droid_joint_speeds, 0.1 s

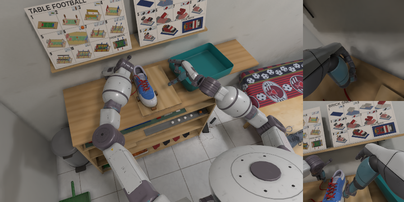R joints 73 41 -34 120 20 -54 85, 822 -104 992, 52 63 -57, 85 -33 41, 82, tips 22 -11 153, 22 129 153, 8 54 93. L joints 109 18 -72 52 30 -82 92, 1058 212 803, 16 -3 -99, -55 -83 -6, 0, tips 24 -49 133, 28 -65 136, 9 -56 79. Torso joints 316. Base. Camera 176 271 1826, 51 -20 -84, -37 -93 0

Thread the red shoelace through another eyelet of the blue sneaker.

[0.00, 0.00, 0.00, 0.00, 0.00, 0.00, 0.00, 0.29, 0.000, 0.000, 0.000, 0.000, 0.000, 0.000, 0.000, 0.000, 0.000, 0.00, 0.00, 0.00, 0.00, 0.00, 0.00, 0.00, 1.00, 0.000, 0.000, 0.000, 0.000, 0.000, 0.000, 0.000, 0.000, 0.000, 0.000, 0.000, 0.000, 0.00]
